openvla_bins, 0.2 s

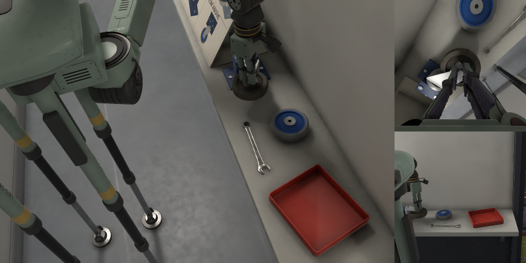R 141 -153 1060, 13 61 78, -57 70 -44, 11. Camera 863, -13 -61 -78

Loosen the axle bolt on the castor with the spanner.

128 128 128 117 77 63 14
